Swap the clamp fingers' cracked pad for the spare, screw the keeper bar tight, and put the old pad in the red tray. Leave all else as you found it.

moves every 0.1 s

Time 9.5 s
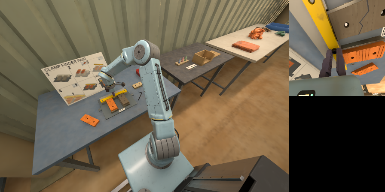C549 R436648373500600501556500417012e499553348

R501499501499448501500e515512514
R501499501499449501500
R500499502500449501500e512512512
R500499501500458501500
R500499500500478501500
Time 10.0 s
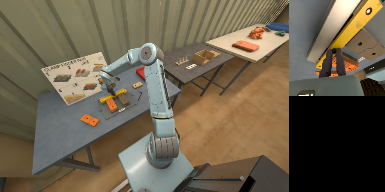C550 R436648374500600500599500488012e505559354

hold
hold
R501499499499500500510
R502499499499503500507
R501500498500522500500e488485485
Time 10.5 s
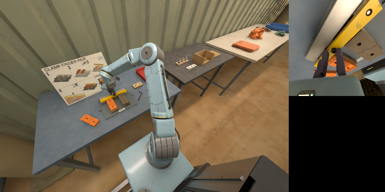C549 R437648373500600500599500484020e506559355

R500501497500541500500e480478477
R498499496500551500500
R499500498500554499500
R498500498500554499500
R496499497500554499500
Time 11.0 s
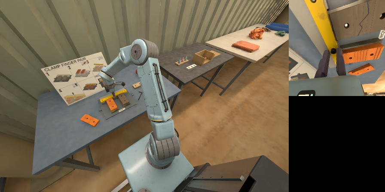C549 R436648372500600500543500410019e497551345

R497500498500555499500
R496500500501555499500e487495490
R496500501501555500500
R496500502500557500500
R496500502500556499500
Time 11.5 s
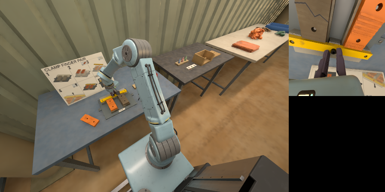C549 R434648372499600500452500412019e489548339

R496500503500556499500
R497500504500556500500
R499500504500556500500
R500500504500556499500
R500500504500556499500e488500491
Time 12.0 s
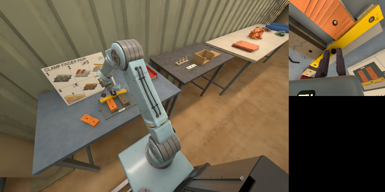C549 R432648374500600500401500510019e481547333

R501500504500557499500
R502500504500556500500
R502500503500556500500
R504500503500556499500
R504500502500556499500
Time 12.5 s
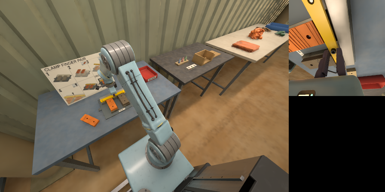C549 R434648376500600500460500592019e474546327

R504500501501556500500
R504500500501557500500e489499489
R505500499500556500500
R504500499500556500500
R502500497500556499500
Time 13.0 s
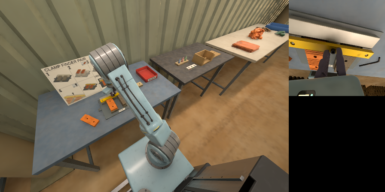C549 R436648375500600500562500579019e467547320

R501499497500542499500
R501500499501518500500
R501500500
hold
hold
hold
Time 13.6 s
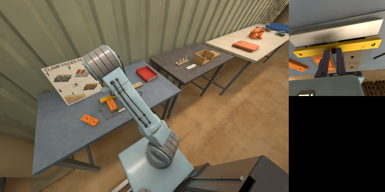C549 R436648375500600500580500559019e463547317

R500500500500500500481
hold
hold
hold
R501500501500494500500
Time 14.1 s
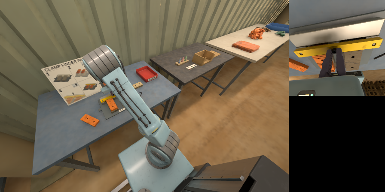C549 R436648375500600500580500559012e463547317

R500501501500474500500
R499501501499454500500
R498501501499445500500
R498501501499443500500
R498501500499443500500e517499516
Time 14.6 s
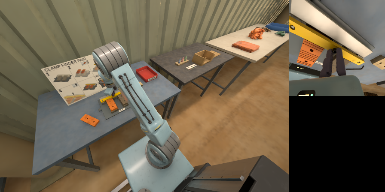C549 R435648375500600500504500600011e469546322

R498501500500443500500
R498501499500443500500
R498501499499442500500
R498501498499443500500
R498501498499444501500
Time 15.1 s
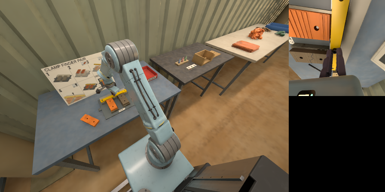C549 R433648375500600500420500560011e477546329

R499501497499443501500
R499501497500444501500
R500501497500444501500e515503513
R500501497500444501500
R501501497500444501500
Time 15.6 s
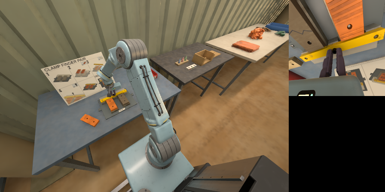C549 R433648373500600500413500450011e485547335

R501501497500444501500
R501501498499443501500
R502501498499443501500
R502501498500444501500
R502501499500443501500e516507514
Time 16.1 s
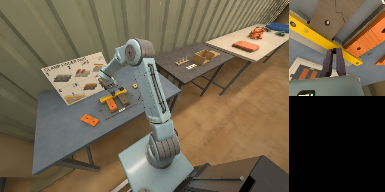C549 R435647373500600500502500400011e492549341

R502501499499445501500
R502501499499446501500
R501501500499447501500
R501501500499447501500
R501501500499447501500
